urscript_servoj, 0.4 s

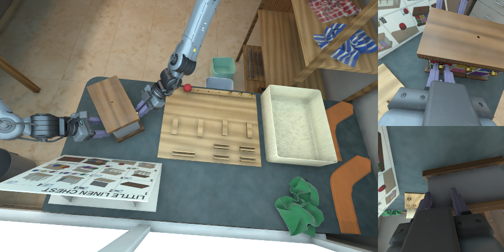R joints -2 19 -21 66 -60 -24 149, 271 -115 97, -8 61 -79, -99 -13 0, 50. L joints 14 31 -78 71 -15 10 11, 252 35 94, 9 -76 -64, -99 -12 0, 14. Torso joints 717. Base. Camera 637 55 796, -32 21 -92, 39 92 7
servoj([-0.0368, 0.3303, -0.3677, 1.1528, -1.0514, -0.4151, 2.6075]) # right
rq_move(119) # right
servoj([0.2397, 0.5417, -1.3697, 1.2308, -0.2641, 0.1667, 0.1880]) # left
rq_move(216) # left
set_torso([0.717])
set_base([0.000, 0.000, 0.0000])

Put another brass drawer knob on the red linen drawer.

servoj([0.2406, 0.5318, -1.3693, 1.2263, -0.2643, 0.1618, 0.1880]) # left
rq_move(254) # left
